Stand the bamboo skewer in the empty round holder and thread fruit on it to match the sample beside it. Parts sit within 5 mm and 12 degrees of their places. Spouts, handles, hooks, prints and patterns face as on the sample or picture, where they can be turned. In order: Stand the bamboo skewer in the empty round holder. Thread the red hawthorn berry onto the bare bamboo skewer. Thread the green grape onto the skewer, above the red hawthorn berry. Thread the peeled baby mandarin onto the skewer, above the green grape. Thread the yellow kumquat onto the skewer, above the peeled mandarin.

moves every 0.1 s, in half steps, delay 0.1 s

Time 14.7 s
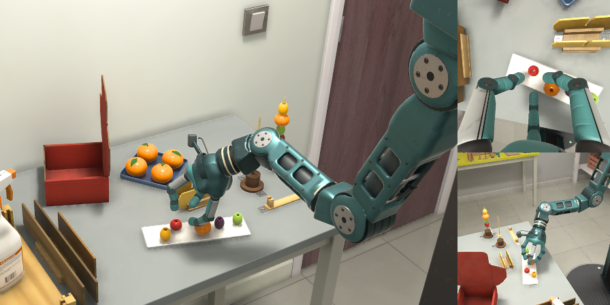C532 R495742576462591518593536511037t500473653i523513653m477513653e572691514

R484534507
R482536506
R487532505
R491524504
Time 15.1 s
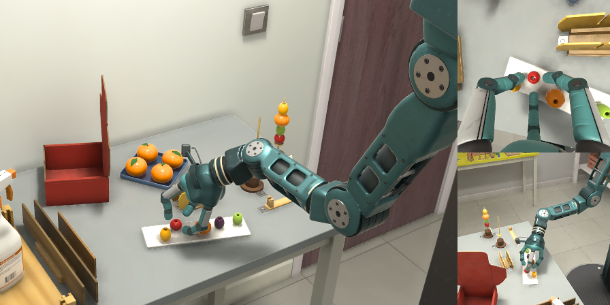C532 R492749577462591518593536512037t500473653i523513653m477513653e569689516

R495514503
hold
R500500500
hold
Rt500503500i497498500m503498500
Rt500505500i495497500m505497500
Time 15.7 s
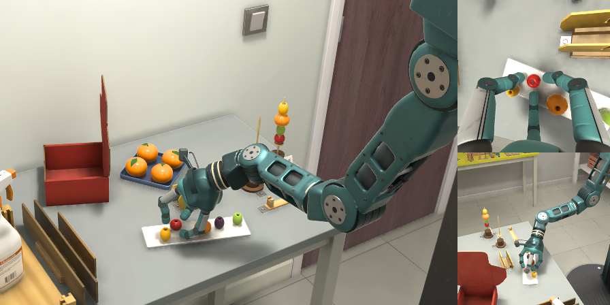C532 R491751577462591518593536512037t500473653i523513653m477513653e568689518

Rt500505500
Rt500505500i495497500m505497500
Rt500505500i495497500m505497500
Rt500505500i495497500m505497500
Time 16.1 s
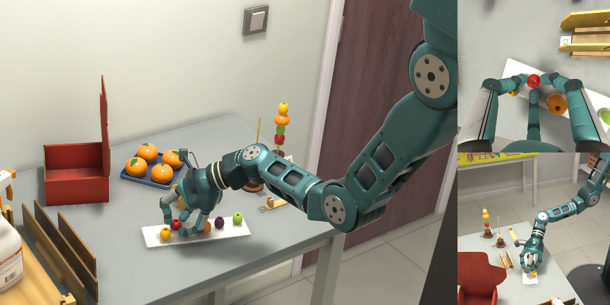C532 R491751577462591518593536512023t500480653i517510653m483510653e568689518

Rt500501500i499500500m505497500
Rm503498499
Rt500505498i494497497m505497497
Rt500509496i489494495m508496495
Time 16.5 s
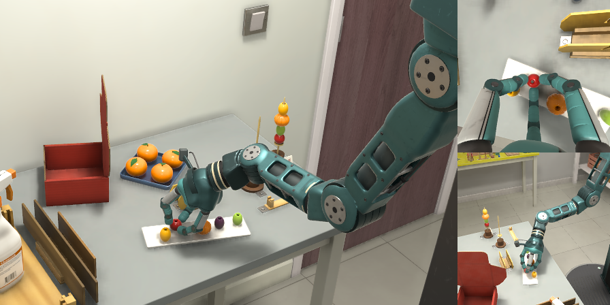C532 R491751577462591518593536512020t500480653i517510653m486508653e568689518

Rt500508497i490494496m507496496
Ri492495496
Ri492495496
Ri492495496
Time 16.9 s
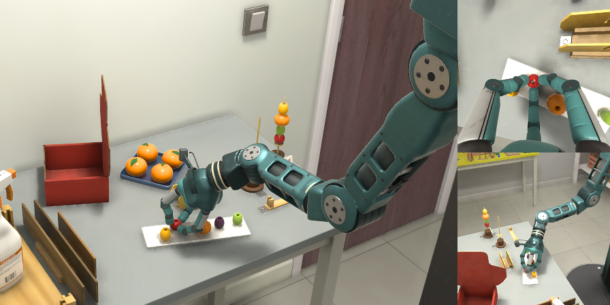C532 R491751577462591518592536512018t500481653i515509653m487508652e568689518

Rm506497497
R500498500
R500484500
R502466502
R513442515500504502500
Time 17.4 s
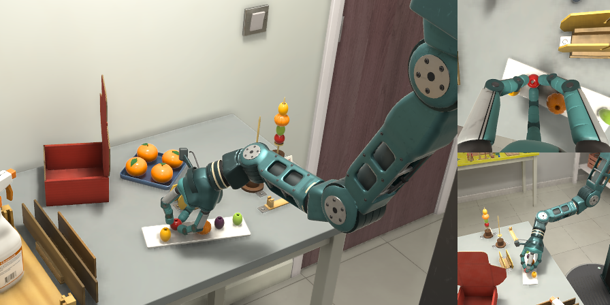C532 R491750577462591518593536512018t500482653i515509653m487508652e568689518

R528424529500508502500
R539420544500508500500
R547424554500506500500i493494496
R552428561500506500500i493494496
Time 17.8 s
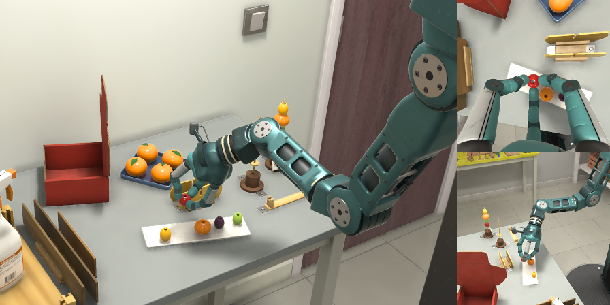C532 R497735583462590520593537508018t500482653i515509653m487508652e571689518

R554432561498506500500i493494496
R555434564500506498500i493494496
R559436565500506498500i493494496
R559438565500506500500i493494496
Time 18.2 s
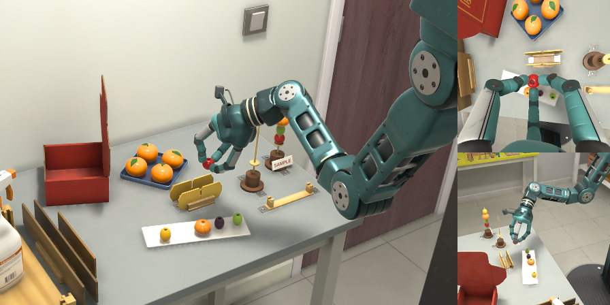C532 R508720597463590522593537504018t500482653i515509653m487508652e573687526

R559440566500506500500i493494496
R560444569500506500500i493494496
R562448569500506500500i493494496
R561454567500508500500i493494496m505497497
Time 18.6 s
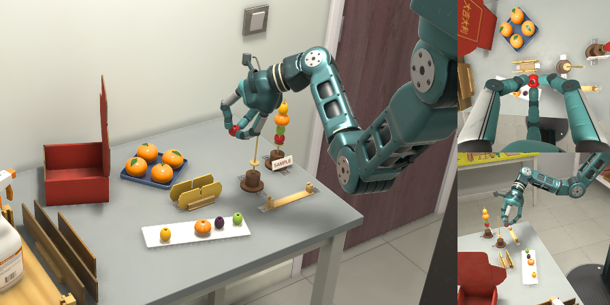C532 R522707611464590523593537499018t500482653i515509653m487508652e575681537

R556464562500508500500i493494496
R538488541500508498500i493494496
R519508523500508498500i493494496
R508510510i493494496
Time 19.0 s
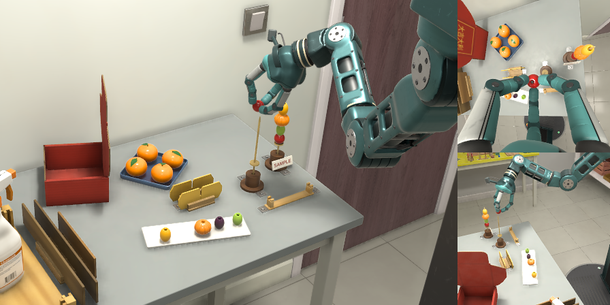C532 R533700624465591525593537494018t500482653i515509653m486508652e579675546

Ri493494496
Ri493494496
Ri493494496
R500502498i493494496
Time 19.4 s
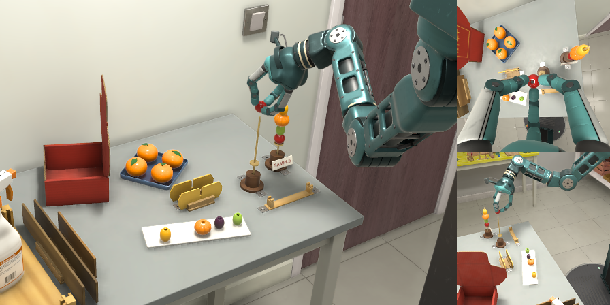C532 R534701625466591526593537492018t500482653i515509653m486508652e580675546

R498510498504500499500i493494496m505497498
R498518500506500499500i493494496
R500522500504500499500i493493496
R500522500i493494496
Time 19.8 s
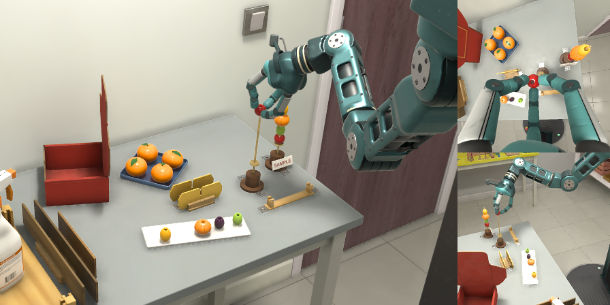C532 R534704625467590528593536493018t500482653i515509653m486508652e579676545

R500526500i493493496
R500534500i493493496
R500550498i493493496
R500566498i493493496
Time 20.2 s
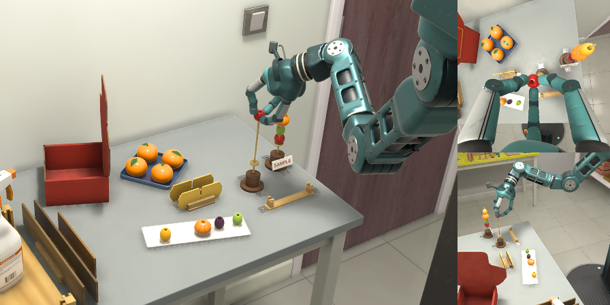C532 R534708625467590529593537494018t500481653i515509652m487508652e580677544

R500578498i493493497m504497498
R500582500i494493497m504497498
R500584500i494493497m504497498
R500582498i493493496m504497498
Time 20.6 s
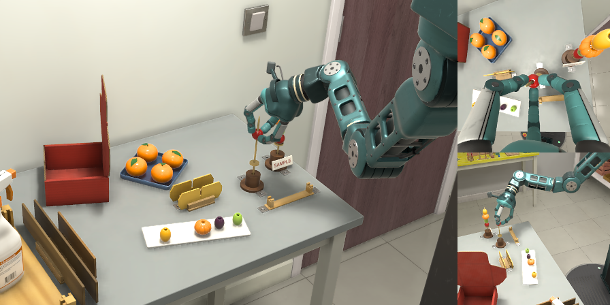C532 R534722625467590529593537494018t500481653i515509653m487508652e580678542

R500576498i493493496m504497498
R500568498i493493496m503497498
R498554498i494493497
R498540498i494493497
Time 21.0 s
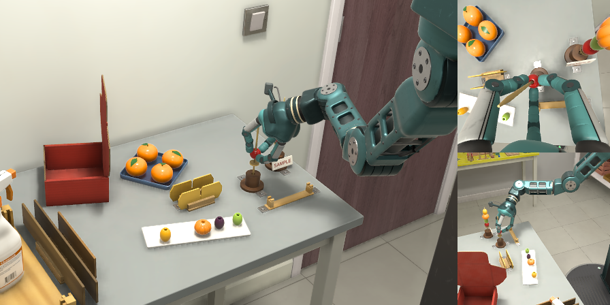C532 R534735625467590529593537494018t500481653i515509652m487508652e580677544

R498526498i494493497m503497499
R500514498i494493497m503497499
R500508498i494493497m503497499
R500502498i494493497m503497499
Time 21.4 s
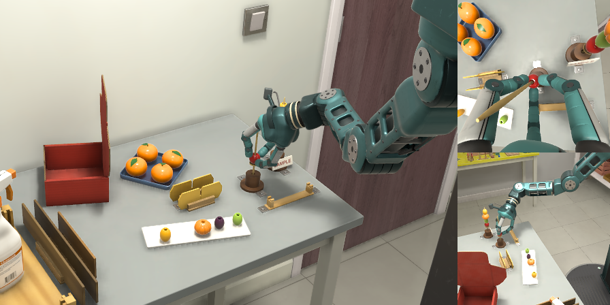C532 R534736625467590529593537494018t500481653i515509653m487508652e580677544

R500502498t500508496i493493496m503497498
Ri493493496m503497498
Ri493493496m504497498
R500502498500500500500i493493496m504497498
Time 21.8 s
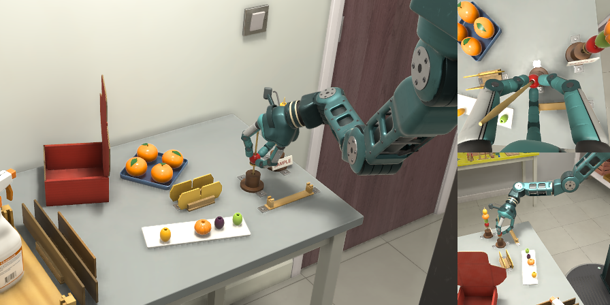C532 R534736625467590529593536494018t500482652i515509653m486508652e580677544

Ri493493496m504497498
Ri493493496m504497498
Rt500504498i496496498m502498499
Rt500501500i500499500m501500500
R498500498t500499500i501500500m499500500
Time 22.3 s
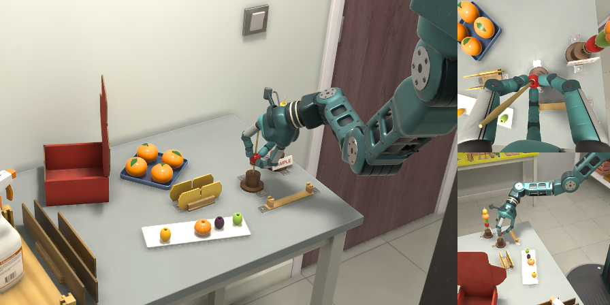C532 R534736625467590529593536494018t500482652i515509653m486508652e580677543

Rt500499500i501501500m498501500
Rt500498500i502501500m498501500
Rt500498500i502501500m497502500
R500494502t500494500i505503500m494504500
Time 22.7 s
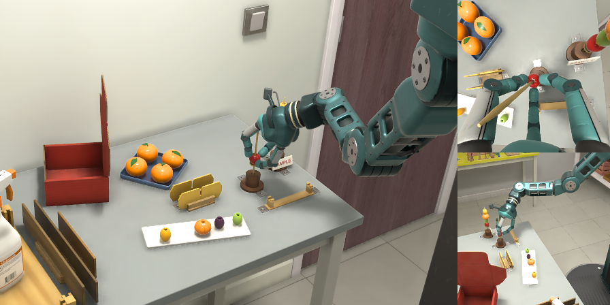C532 R534736625467590529593536494022t500480652i517510653m485509652e580678543

R500484500t500496500i505503500
R500466500
R500446500i501501500
R500428502
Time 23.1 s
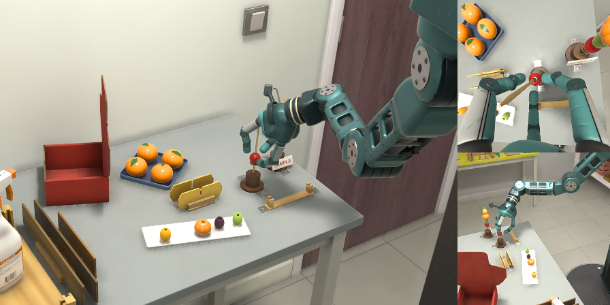C532 R534731625467590529593536494034t500475653i522513653m479512652e580678542

R500414500
R503410497
R507414487498502500500
R509444469497508497500
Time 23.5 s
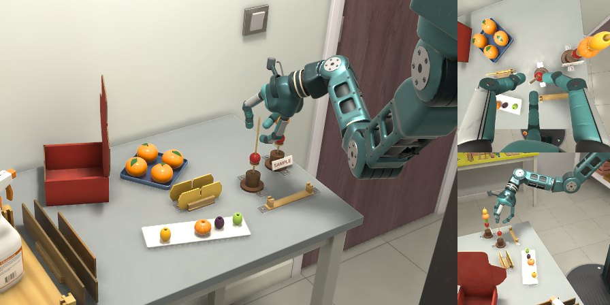C532 R534715625467590529593536494034t500475653i522513653m479512652e580678542

R506498444493516496500
R497542430491518496500
R485560429491514496500
R478566432491512496500
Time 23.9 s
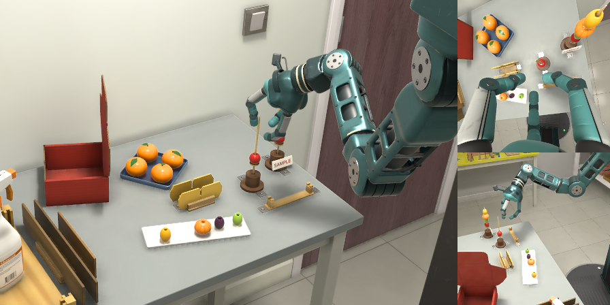C532 R536712614472592528593533483034t500475653i522513653m479512652e580684533

R476566433491508496500
R478564432493506494500
R479562430493506494500
R476560431493506494500
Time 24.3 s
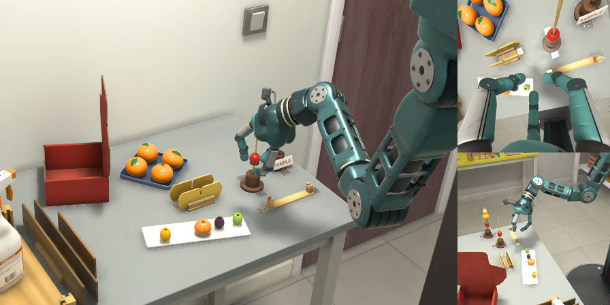C532 R531726599477594523592529475034t500475653i522513653m479512652e579690519

R478556436493504494500
R481548449495502495500
R488536471498502498500
R495524487
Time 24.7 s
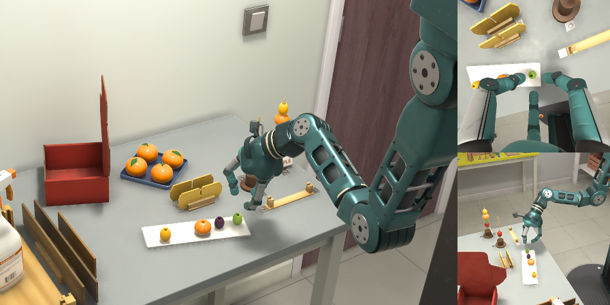C532 R526738585482596520593524470034t500475653i522513653m479512652e580693509

R497510495
hold
hold
R497512503498500498500
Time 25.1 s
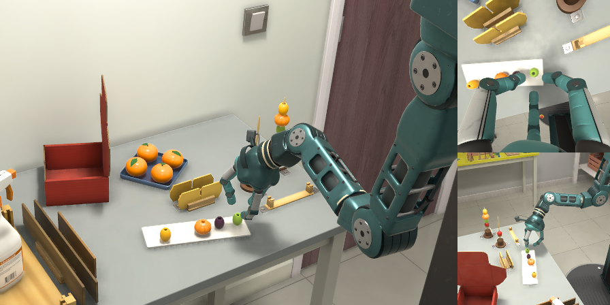C532 R525741583482596520592523470034t500475653i522513653m479512652e580694507

R496526507
R494536509
R494540509
R494534507
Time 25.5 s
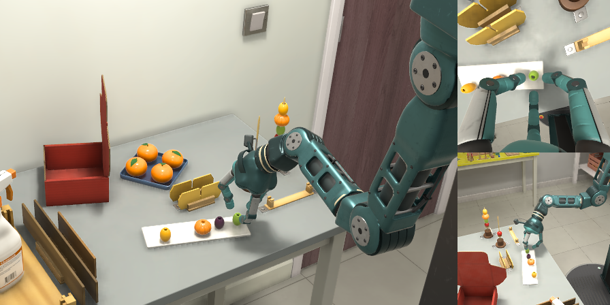C532 R525746585483597519593522470034t500475653i522513653m479512652e579693509

R495524505500502500500
R498512502
R500504500
hold
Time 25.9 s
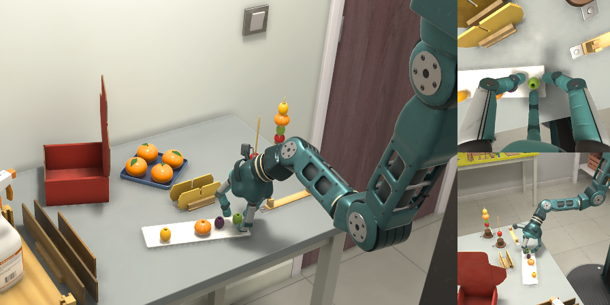C532 R524752586484597519592522469034t500475653i522513653m479512652e579693510

hold
Rt500505500i495497500m504498500
hold
Rt500505500i495497500m504498500
Rt500505500i495497500m504497500
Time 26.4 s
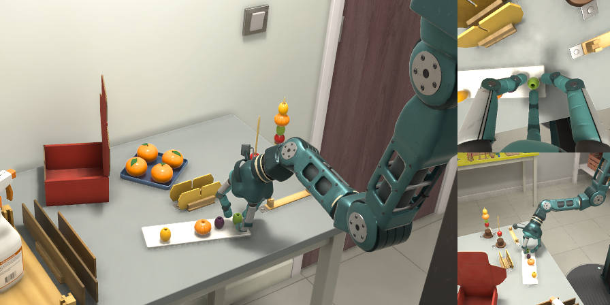C532 R524752586484597519592522469026t500479653i518511653m482511653e579693510

Rt500505500i495497500m504497500
Rt500505500i495497500m504497500
Rt500501500i498499499m501499500
Rt500504497i494496496m505497497
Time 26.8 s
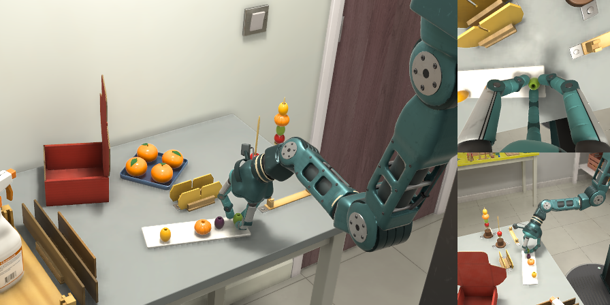C532 R524752586483597519592522469019t500482653i515509654m485509653e579693510

Rt500508496i490494494m509495495
Rt500510495i487493493m511493494
hold
hold
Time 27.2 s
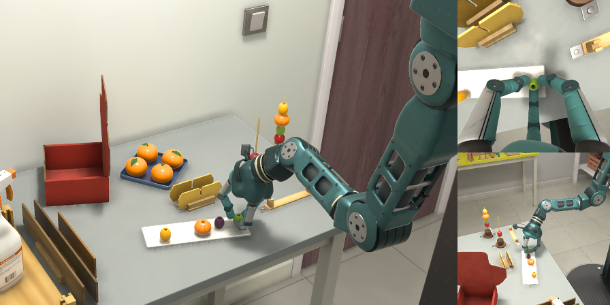C532 R524752586484597519592522469017t500483652i514508653m486508652e579693510

R500484500
R500464502
R501440506
R503418515
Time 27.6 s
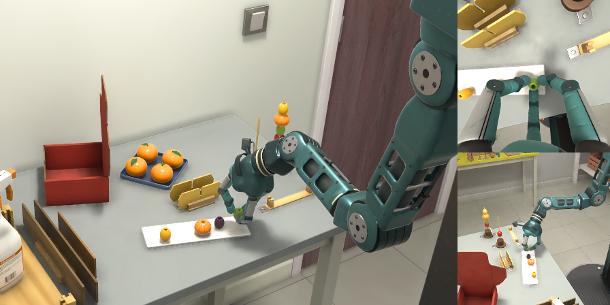C532 R524744586483597519592522469017t500483652i514508653m486508652e579693510

R506406528498498500500
R510406539
R511410550
R512414558
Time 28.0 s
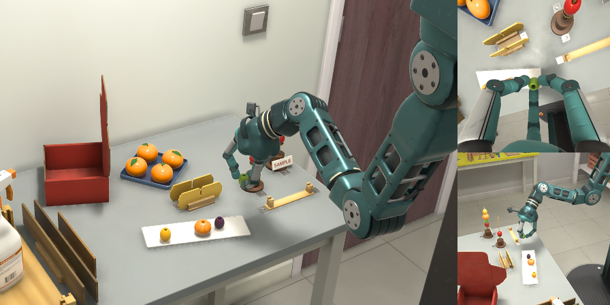C532 R526724594483597519593522469017t500483652i514508653m486508652e576690519

R514420565498500500500
R515426571
R515430577498500500500
R517436582
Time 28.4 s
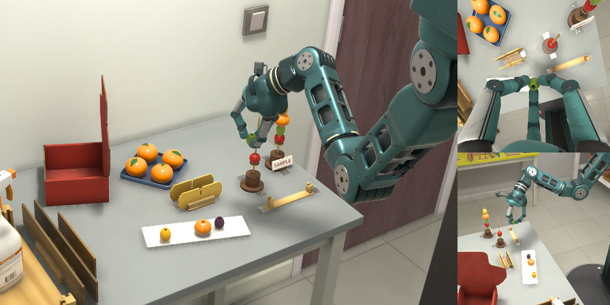C532 R528709607484597518593521469017t500483652i514508653m486508652e574684532

R518448582
R518464576500500498500
R512488554
R506510528500500498500
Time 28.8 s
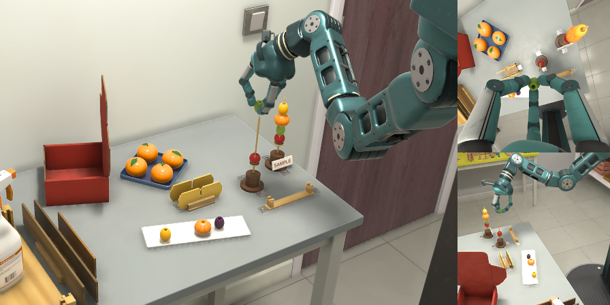C532 R532700624484597517593520469017t500483652i514508653m486508652e573672548

R502514509
hold
hold
hold
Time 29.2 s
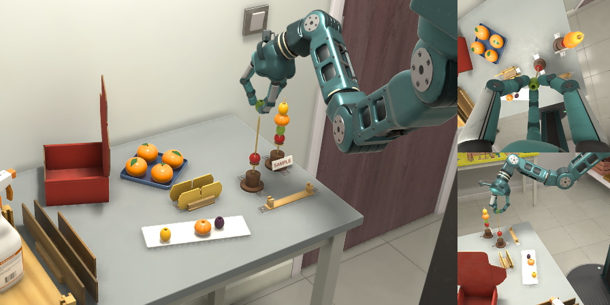C532 R533702626485597517593520469017t500483652i514508653m486508652e573670550

R500510500
R500520500
R500524500
R500524500
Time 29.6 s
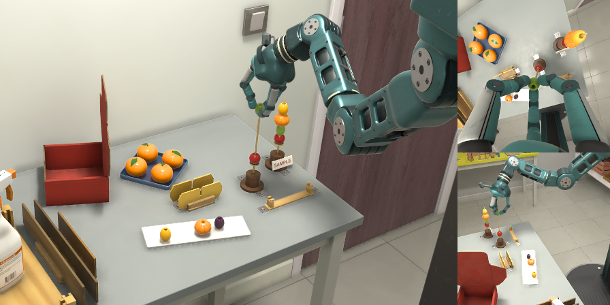C532 R533704626485597517593520469017t500483652i514508653m486508652e573671550

R500526500
R500536500
R498552500i489493494
R498566500
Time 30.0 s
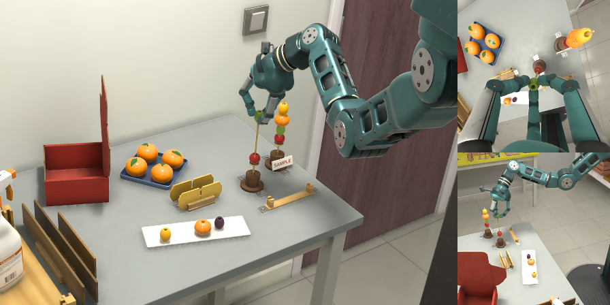C532 R533711626485597518593520469016t500483652i514508652m486508652e573672548

R498574500
R498578498
R500574498i490493494
R500566498i490493494
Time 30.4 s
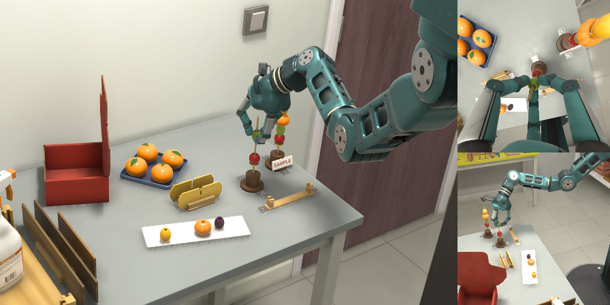C532 R532725626485597517593520469016t500483652i514508652m486508652e574673547

R500552498i490492495m510493495
R500538498i490492495
R500522500i490492495
R500514498498500500500i489492495m510494495
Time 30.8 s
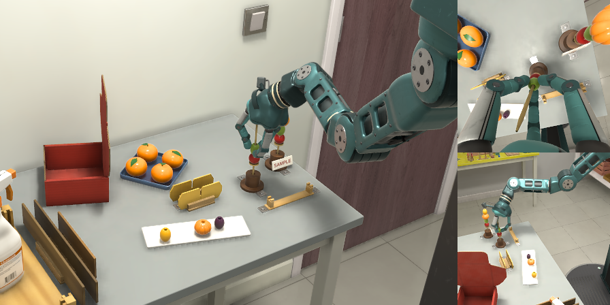C532 R532731626485597518593520469016t500483652i515508652m486508652e574673547

R500508498i490492495m509494495
R500502498i490492495m509494495
R500500498i490492495m509494495
Ri490492495m510493495
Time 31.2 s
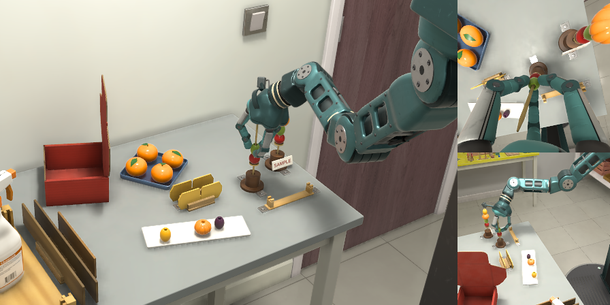C532 R533731626485597517593520469017t500483652i515508652m486508652e574673547

Ri490492495m510493495
Ri490492494m510493494
Ri490492494m510493494
Rt500506498i493494497m506495497
Rt500503499i497497499m503498499
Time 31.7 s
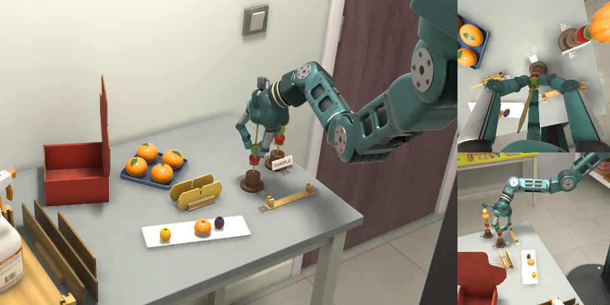C532 R533731626485597517593520469016t500483652i515508652m486508652e574673547

R500500500t500501500i500500501m500500501
R500500500t500499500i501500500m499500500
Rt500499499i501501499m499501499
Rt500498499i502501499m498501499
Rt500497500i502501500m498501500
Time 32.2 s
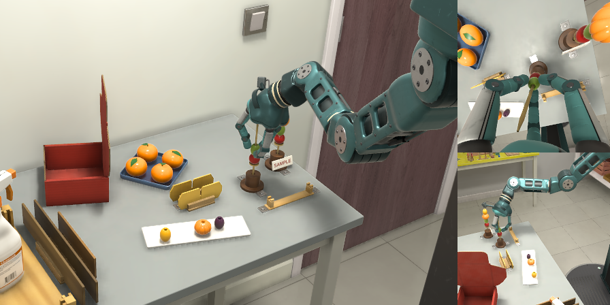C532 R533731626485597517593520469020t500481652i516509653m484509652e574673547

R500492502t500491500i508504500m493504500
R500478500t500488500i511506500m489506500
R500458500
R500438500
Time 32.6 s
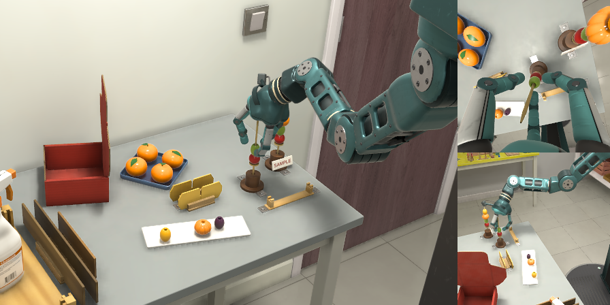C532 R533728626485597517593520469039t500471652i524514652m477513652e574673547

R500420500
R500406498
R505420479501492496500
R513452443500482492500
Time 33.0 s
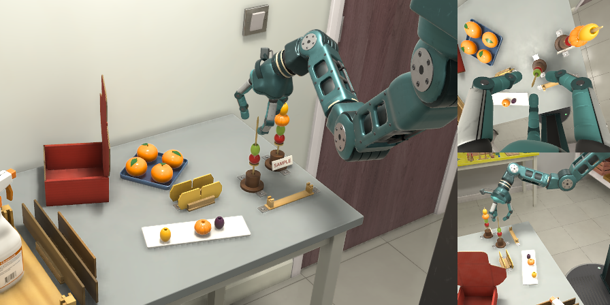C532 R533710626485597517593520470047t500468652i528516652m473516652e574673548

R505496421495474493500
R483534422488472497500
R460554430485470501500
R447560435485470501500
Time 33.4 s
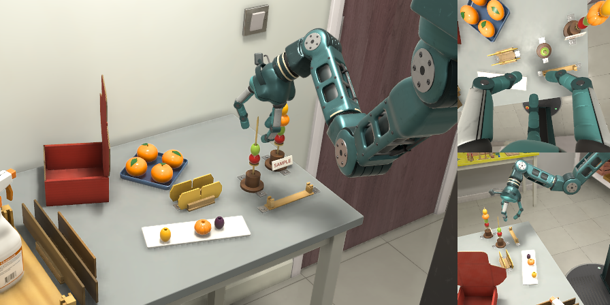C532 R531711610486598510598516487047t500468652i528516652m473516652e574677542

R443560436485470501500
R443558434487470501500
R447556433487470503500
R447556433485470503500
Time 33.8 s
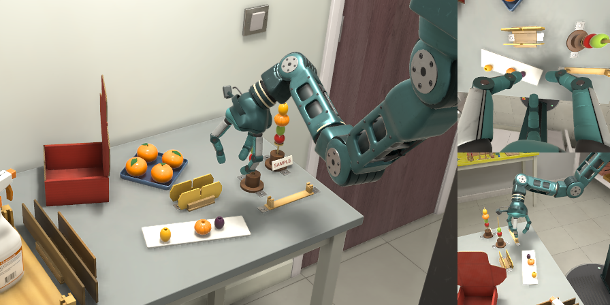C532 R519724595484599497598516508047t500468652i528516652m473516652e570679538

R450556438485474505500
R455558445486478507500
R466552458488484506500
R479540475493490503500
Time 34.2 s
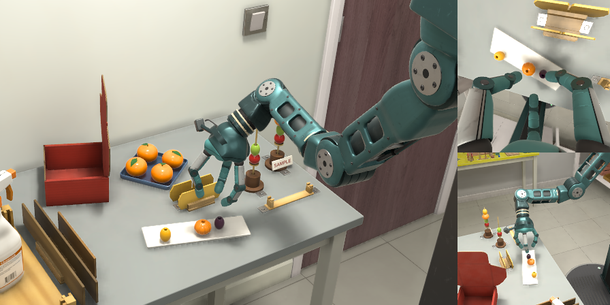C532 R508737581483597482594522525047t500468652i528516652m473516652e565678537

R490524488
R499510496
hold
hold
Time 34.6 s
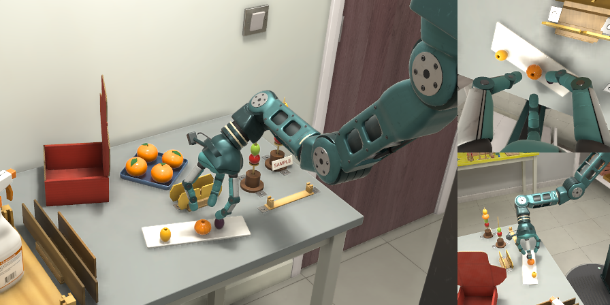C532 R507741579483597481594522527047t500468652i528516652m473516652e564678537

hold
R496514499
R495528497
R493536494
R494540492
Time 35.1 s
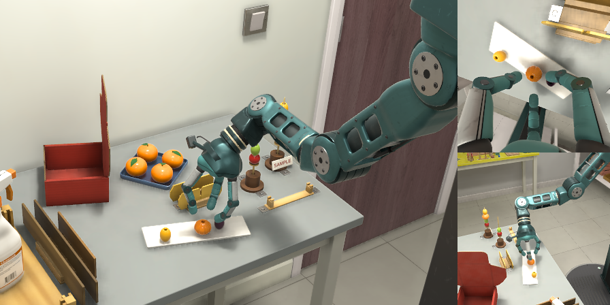C532 R506744579483597481594522527047t500468652i528516652m473516652e563677538

R494536492
R495526495
hold
R500504500
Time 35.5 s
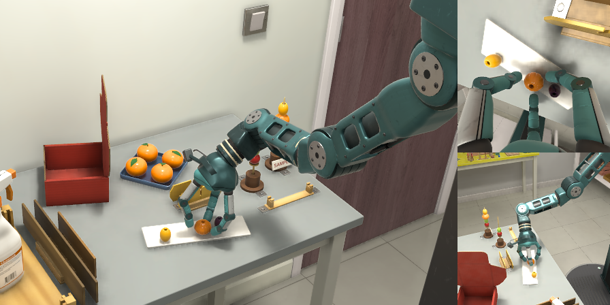C532 R505751577483597481594522527047t500468652i528516652m473516652e561676539

hold
hold
Rt500502500i498499500m502499500
Rt500504500i496498500m503498500
R502498500i496498500
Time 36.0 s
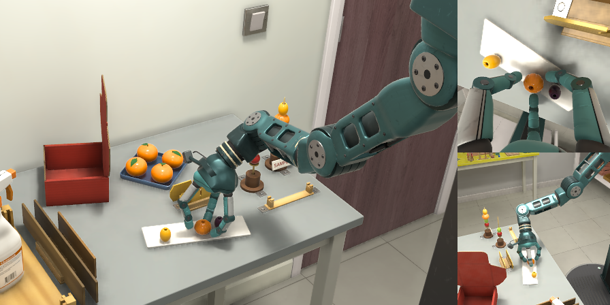C532 R505752577482597481594522527047t500468652i528516652m473516652e561676539

Rt500504500i496498500m503498500
Rt500504500i496497500m503498500
Rt500504500i496498500m503498500
Rt500504500i496497500m503498500
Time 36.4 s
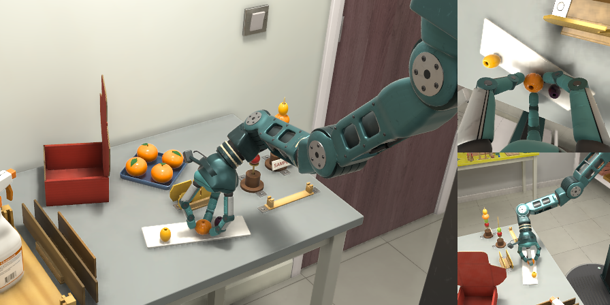C532 R505751577482597481594522527036t500474652i522513653m477513652e562676539

Rt500499500i499500500m503498500
Rm504498500
Rt500503499i495497498m503498499
Rt500508498i491495496m507496497
Rt500506498i492496497m505497497
